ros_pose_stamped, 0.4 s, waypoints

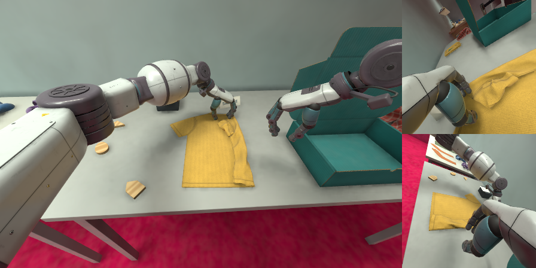R 588 -300 166, -1 -1 -100, 64 77 -1, 30, tips 21 33 154, 29 83 155, 6 83 155. L 892 -176 23, 1 -4 -100, -11 99 -4, 50, tips 21 -23 153, 30 -93 155, 6 -93 155. Base. Head -5 42. Camera 247 -7 492, 74 -7 -67, -9 -100 0
right_pose: {position: {x: 0.5884, y: -0.2997, z: 0.1656}, orientation: {x: -0.339, y: -0.941, z: 0.006, w: 0.002}}
right_gripper: {position: 0.0302}
right_thumb: {thumb_x: 0.0208, thumb_y: 0.0328, thumb_z: 0.1535}
right_index: {index_x: 0.0294, index_y: 0.0833, index_z: 0.1550}
right_middle: {middle_x: 0.0060, middle_y: 0.0834, middle_z: 0.1548}
left_pose: {position: {x: 0.8920, y: -0.1760, z: 0.0225}, orientation: {x: -0.053, y: 0.998, z: -0.019, w: 0.006}}
left_gripper: {position: 0.0498}
left_thumb: {thumb_x: 0.0213, thumb_y: -0.0227, thumb_z: 0.1531}
left_index: {index_x: 0.0298, index_y: -0.0928, index_z: 0.1549}
left_middle: {middle_x: 0.0057, middle_y: -0.0930, middle_z: 0.1548}
base: {forward: 0.0000, left: 0.0000, turn_left: 0.000}
head: {pan: -0.089, tilt: 0.734}

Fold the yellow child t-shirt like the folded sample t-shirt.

right_pose: {position: {x: 0.5885, y: -0.3000, z: 0.1653}, orientation: {x: -0.339, y: -0.941, z: 0.006, w: 0.003}}
right_gripper: {position: 0.0300}
right_thumb: {thumb_x: 0.0210, thumb_y: 0.0327, thumb_z: 0.1535}
right_index: {index_x: 0.0293, index_y: 0.0834, index_z: 0.1549}
right_middle: {middle_x: 0.0060, middle_y: 0.0835, middle_z: 0.1548}
left_pose: {position: {x: 0.8926, y: -0.1792, z: 0.0209}, orientation: {x: -0.054, y: 0.998, z: -0.022, w: 0.006}}
left_gripper: {position: 0.0599}
left_thumb: {thumb_x: 0.0212, thumb_y: -0.0180, thumb_z: 0.1538}
left_index: {index_x: 0.0298, index_y: -0.0974, index_z: 0.1538}
left_middle: {middle_x: 0.0057, middle_y: -0.0961, middle_z: 0.1548}
base: {forward: 0.0000, left: 0.0001, turn_left: 0.000}
head: {pan: -0.090, tilt: 0.732}
